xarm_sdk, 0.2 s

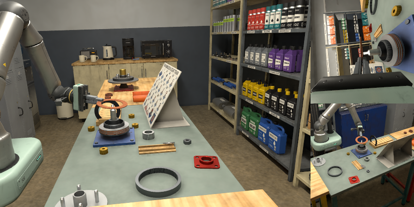R 347 326 983, 90 -42 -12, -11 6 -99, 2. Base. Camera 474 -727 1247, 10 96 -26, 99 -11 -3
arm.set_servo_cartesian([347.0, 326.0, 982.8, -97.0, 0.3, -114.9])
arm.set_gripper_position(18)
base.move(0.0, 0.0, 0.0)

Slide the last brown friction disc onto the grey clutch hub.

arm.set_servo_cartesian([347.0, 327.1, 944.5, -97.1, 0.3, -114.8])
arm.set_gripper_position(1)
base.move(0.0, 0.1, 0.0)
